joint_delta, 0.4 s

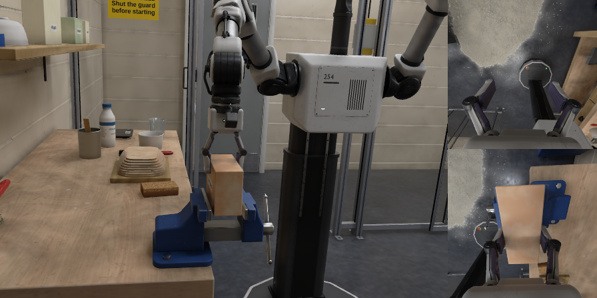R joints 134 30 75 -24 -54 -9, 610 -494 195, 4 0 -100, 0 -100 0, 59. L joints 155 0 87 0 -67 0, 564 247 374, 0 0 -100, 0 -100 0, 96. Torso joints 730. Camera 1514 -651 464, -96 17 -24, 16 99 5

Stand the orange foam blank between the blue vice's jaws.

R463503509503545495492 L501501502500501500500
